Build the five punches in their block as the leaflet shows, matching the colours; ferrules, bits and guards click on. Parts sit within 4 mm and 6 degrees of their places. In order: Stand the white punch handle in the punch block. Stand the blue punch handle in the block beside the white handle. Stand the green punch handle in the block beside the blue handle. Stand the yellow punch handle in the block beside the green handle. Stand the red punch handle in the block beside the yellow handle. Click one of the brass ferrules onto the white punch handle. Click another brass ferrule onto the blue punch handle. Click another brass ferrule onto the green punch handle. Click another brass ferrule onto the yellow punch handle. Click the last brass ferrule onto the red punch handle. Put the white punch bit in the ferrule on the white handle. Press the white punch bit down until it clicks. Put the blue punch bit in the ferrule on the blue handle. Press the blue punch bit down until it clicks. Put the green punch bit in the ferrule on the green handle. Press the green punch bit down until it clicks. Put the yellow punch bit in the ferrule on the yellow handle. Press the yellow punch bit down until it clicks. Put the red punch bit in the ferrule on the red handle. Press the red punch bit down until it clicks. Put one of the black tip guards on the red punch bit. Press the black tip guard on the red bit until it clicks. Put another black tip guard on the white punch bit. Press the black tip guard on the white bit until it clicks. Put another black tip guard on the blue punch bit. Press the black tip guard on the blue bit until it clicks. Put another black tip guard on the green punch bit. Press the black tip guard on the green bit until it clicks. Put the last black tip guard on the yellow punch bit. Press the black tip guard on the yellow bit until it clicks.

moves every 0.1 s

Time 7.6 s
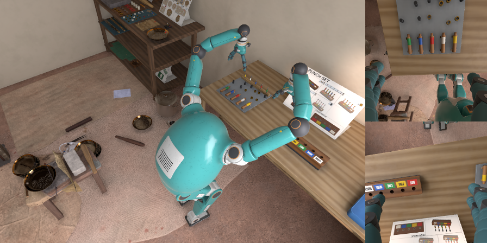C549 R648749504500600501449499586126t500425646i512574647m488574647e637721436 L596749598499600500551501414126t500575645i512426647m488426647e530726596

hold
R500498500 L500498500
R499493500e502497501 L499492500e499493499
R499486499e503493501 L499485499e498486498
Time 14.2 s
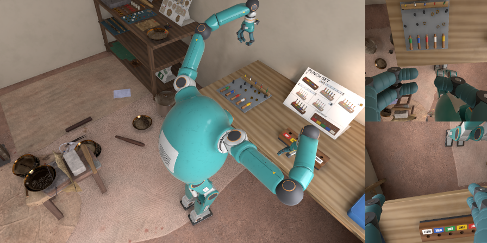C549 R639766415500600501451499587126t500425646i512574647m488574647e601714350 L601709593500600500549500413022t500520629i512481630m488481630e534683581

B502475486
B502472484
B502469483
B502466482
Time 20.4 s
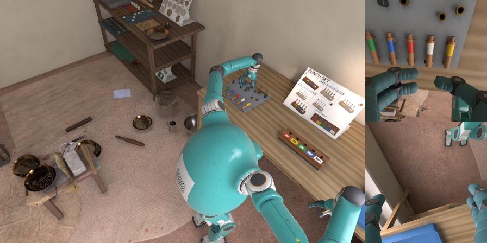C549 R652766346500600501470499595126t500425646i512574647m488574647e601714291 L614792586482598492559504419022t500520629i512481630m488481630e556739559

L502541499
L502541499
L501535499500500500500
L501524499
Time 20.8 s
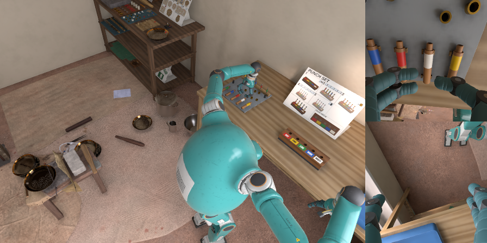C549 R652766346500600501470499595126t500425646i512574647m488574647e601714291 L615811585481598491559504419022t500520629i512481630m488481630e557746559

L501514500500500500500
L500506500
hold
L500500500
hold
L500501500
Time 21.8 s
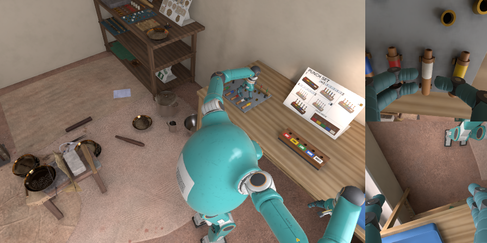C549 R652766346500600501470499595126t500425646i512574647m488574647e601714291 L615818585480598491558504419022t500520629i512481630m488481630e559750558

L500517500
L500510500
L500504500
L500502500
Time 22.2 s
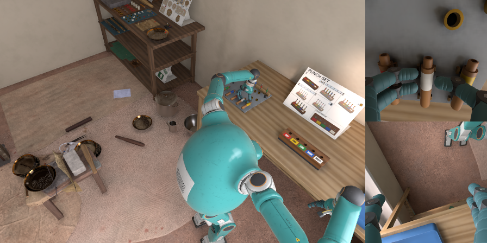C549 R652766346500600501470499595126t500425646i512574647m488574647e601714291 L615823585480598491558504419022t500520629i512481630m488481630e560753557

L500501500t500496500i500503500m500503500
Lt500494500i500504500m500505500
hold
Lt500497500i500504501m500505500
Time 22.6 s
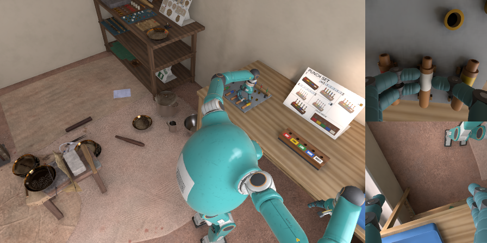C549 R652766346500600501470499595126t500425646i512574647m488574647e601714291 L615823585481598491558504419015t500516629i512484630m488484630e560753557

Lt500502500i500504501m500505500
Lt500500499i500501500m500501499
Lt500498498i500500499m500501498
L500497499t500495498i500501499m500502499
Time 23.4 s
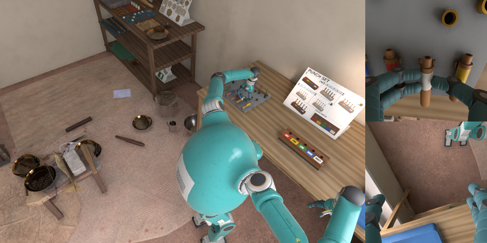C549 R652766346500600501470499595126t500425646i512574647m488574647e601714291 L615819585480598491558504419012t500515629i512486630m488486631e559750558

L501496500499500500500t500495497
hold
Lt500493497i500505498m500506497
L500499499
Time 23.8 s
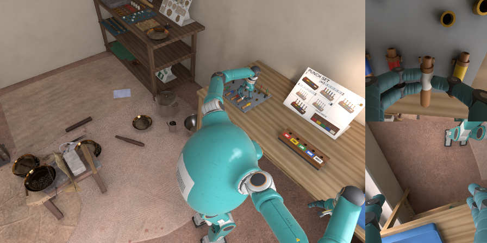C549 R652766346500600501470499595126t500425646i512574647m488574647e601714291 L615817585481598491558504419012t500515630i512486630m488486631e560750558

L504495494t500492496m500507497
L510491487t500492495i500506497m500508496
L517486477501503498500
L522483468502507495500t500490494i500507497m500509496
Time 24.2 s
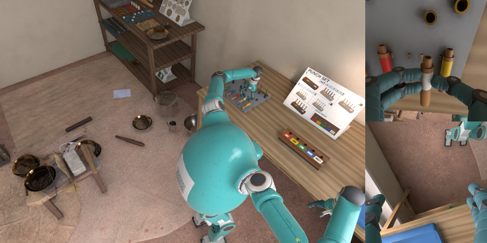C549 R652766346500600501470499595126t500425646i512574647m488574647e601714291 L618814581481598491557504418011t500515630i512486630m488486631e560749558

L525481464502510492500
L527481462502512491500
L528481461502513490500m500509495
L528482460502513490500
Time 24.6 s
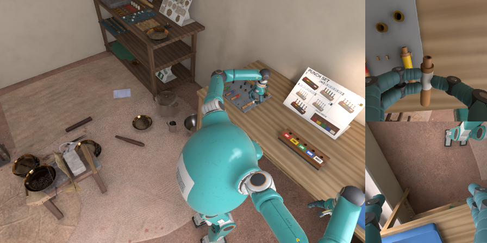C549 R652766346500600501470499595126t500425646i512574647m488574647e601714291 L631805562494600498541500409011t500515630i512486630m488487631e560746558

L528482460502513490500
L528482460502513490500
L528482461502513491500
L529482461501513490500
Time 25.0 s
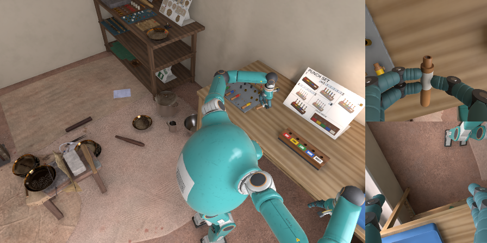C549 R652766346500600501470499595126t500425646i512574647m488574647e601714291 L644797545509600501522499402011t500515630i512486630m488487631e565746557

L528482461502513490500
L527482461502513490500
L528482461502513490500
L528483461502513490500
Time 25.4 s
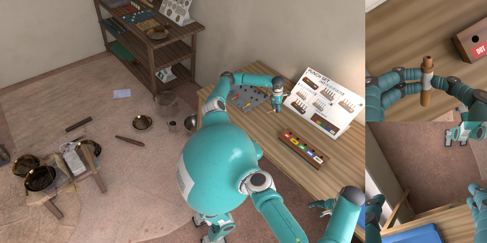C549 R652766346500600501470499595126t500425646i512574647m488574647e601714291 L656789527524597501502500400011t500515630i512486630m488487631e574747554

L528485461501512489500
L527489462500510487500
L526494463498508485500
L525498463496506484500e510518492
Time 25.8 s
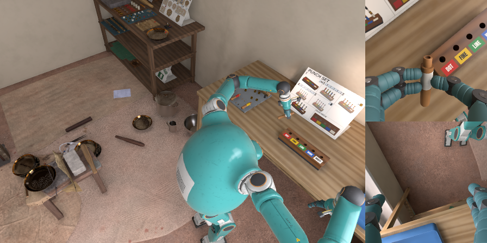C549 R652766346500600501470499595126t500425646i512574647m488574647e601714291 L668783510542591496487501401011t500515630i512486630m488487631e582750550

L525500464495505483500t500489492i500508496m500510494e508521491
L525502465495506483500t500489493m500509495e507521491
L526500465496506483500t500488492m500510494e508521489
L525503465496505483500t500487491i500509495m500511493
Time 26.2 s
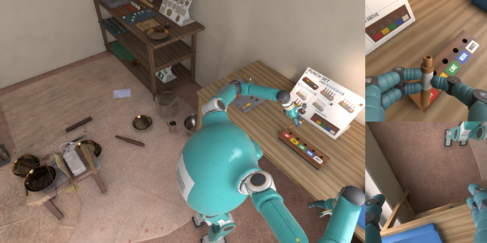C549 R652766346500600501470499595126t500425646i512574647m488574647e601714291 L680783494562577485478499402011t500515630i512486630m488487631e586759546

L525501464495505483500i500510495m500512493
L524502465495505483500
L525502465495505483500
L526503466495505483500
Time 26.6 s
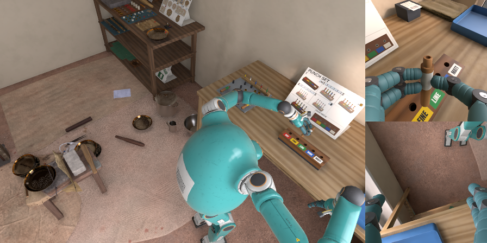C549 R652766346500600501470499595126t500425646i512574647m488574647e601714291 L691783477578557475471498404011t500515630i512486630m488487631e590770539

L526502465496505483500
L525502465496505483500
L526503465495505483500
L525504466495505484500
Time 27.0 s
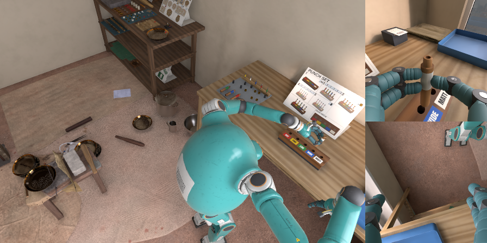C549 R652766346500600501470499595126t500425646i512574647m488574647e601714291 L703783461587534465463499407011t500515630i512486630m488487631e594781527

L520511473497504487500
L513518483498503491500e499523475
L506518492499501495500e495519482
L502513498t500489493i500507497m500509495e495513490
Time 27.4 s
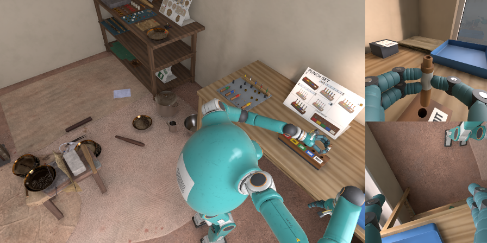C549 R652766346500600501470499595126t500425646i512574647m488574647e601714291 L709789452589520459458501409011t500515630i512486630m488487631e595790517

L500506500t500490493e497506496
L499503500e498503499
Le499500500
hold
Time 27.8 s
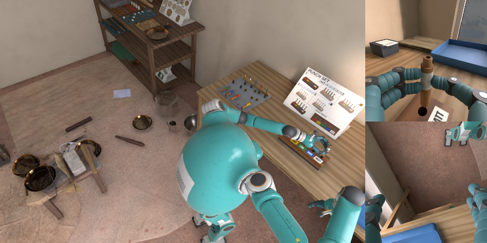C549 R652766346500600501470499595126t500425646i512574647m488574647e601714291 L709791453589520460459502409011t500515630i512486630m488487631e594791516

hold
L501503501
L501505501
L500505501e498504497
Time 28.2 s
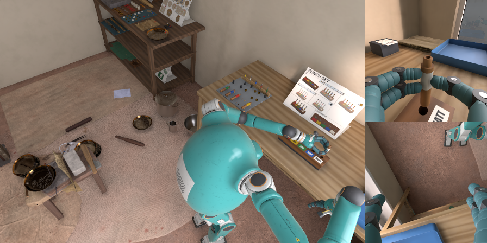C549 R652766346500600501470499595126t500425646i512574647m488574647e601714291 L709792453589520460459502409011t500515630i512486630m488487631e594792515

L500505502499500501500e497505497
L501506502e498503498
L501506502e498502498
L500505501e498503498
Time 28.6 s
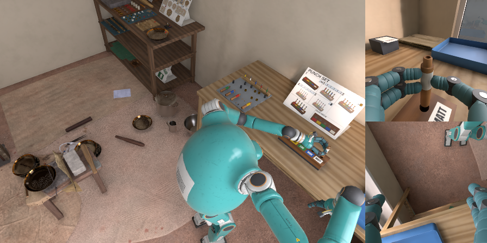C549 R652766346500600501470499595126t500425646i512574647m488574647e601714291 L709794454589520460459500409011t500515630i512486630m488487631e593793514

L500505501e498503498
L500506501e498503498
L500505500e498503498
L500506500e498504497
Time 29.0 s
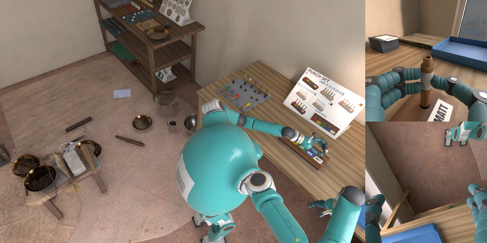C549 R652766346500600501470499595126t500425646i512574647m488574647e601714291 L709797454589520460459500409011t500515630i512486630m488487631e592794513

L500506500e498504497
L500505500e498503497
L500505500e498503497
L500505500e498503497
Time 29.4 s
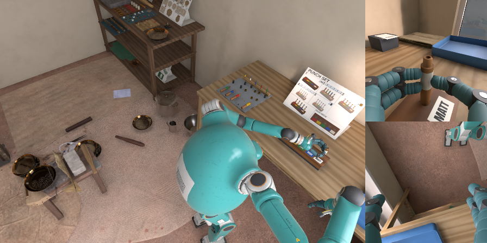C549 R652766346500600501470499595126t500425646i512574647m488574647e601714291 L709799454589520460459500409011t500515630i512486630m488487631e591796512

L500506500e498503497
L500506500e498503497
L500506500e498503497
L500506500e498503497
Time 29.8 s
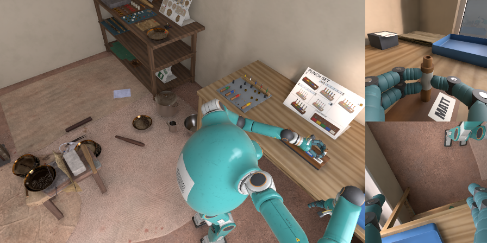C549 R652766346500600501470499595126t500425646i512574647m488574647e601714291 L709802454589520460459500409011t500515630i512486630m488487631e590797511

L500506500e498503498
L500506500e498503498
L500506500e498503497
L500505500e498502497
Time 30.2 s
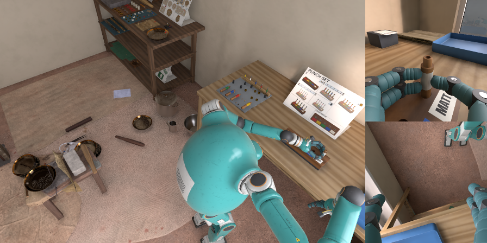C549 R652766346500600501470499595126t500425646i512574647m488574647e601714291 L710804454589520460459500409011t500515630i512486630m488487631e590798510

L500506500e498502498
L500506500e499503498
L500506500e498503497
L500505500e498502497
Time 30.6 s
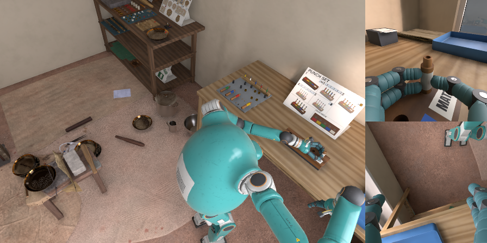C549 R652766346500600501470499595126t500425646i512574647m488574647e601714291 L710807454589520460459500409011t500515630i512486630m488487631e589800508

L500505500e499501498
L500506500e499502499
L500500500500500500500t500488492m500510495
L500500501500500501500t500487491i500508496m500511494
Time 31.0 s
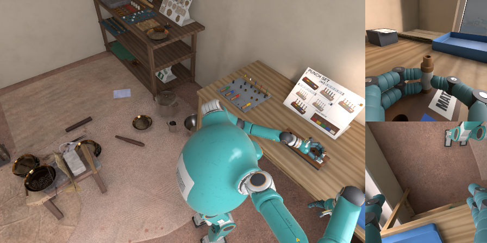C549 R652766346500600501470499595126t500425646i512574647m488574647e601714291 L709807454589519460459500409011t500515630i512486630m488487631e589800508

hold
hold
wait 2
Lt500488492i500508497m500510495
Lt500495497i500504499m500505498
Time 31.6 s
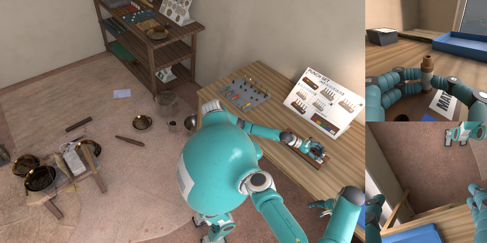C549 R652766346500600501470499595126t500425646i512574647m488574647e601714291 L710807454589520460459500409011t500515630i512486631m488487631e589800508

Lt500501500i500499500m500499500
Lt500502500i500498500m500498500
Lt500503500i500496500m500496500
Lt500505500i500495500m500495500
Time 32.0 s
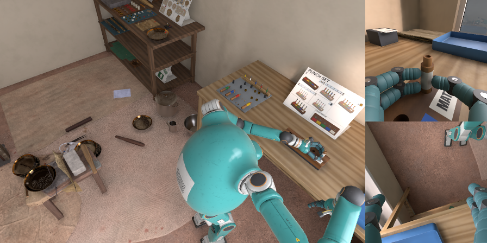C549 R652766346500600501470499595126t500425646i512574647m488574647e601714291 L710807454589520460459500409015t500517630i512485631m488485631e589800508

Lt500505500m500495500
hold
Lt500501499m500499499
hold
hold
